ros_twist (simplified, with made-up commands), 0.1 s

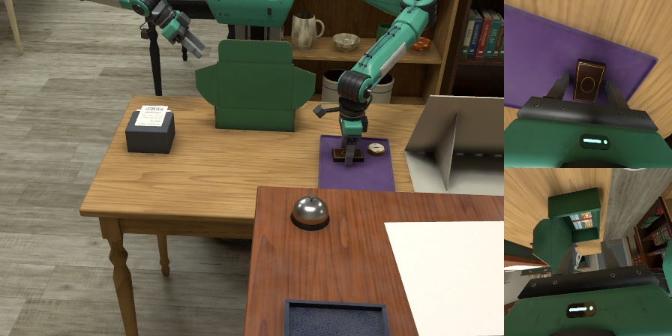R 476 -90 207, -6 70 -71, -99 -10 -1, 49. L 674 371 20, 0 0 -100, -99 -16 0, 71. Base. Camera 2074 331 954, -80 -13 -58, -16 99 0

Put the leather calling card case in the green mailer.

right_twist: {linear: {x: 0.000, y: 0.000, z: 0.000}, angular: {x: 0.00, y: 0.00, z: 0.00}}
right_gripper: {position: 0.049}
left_twist: {linear: {x: -0.005, y: 0.003, z: 0.003}, angular: {x: 0.00, y: 0.02, z: 0.09}}
left_gripper: {position: 0.067}
cmd_vel: {linear: {x: 0.000, y: 0.000}, angular: {z: 0.00}}
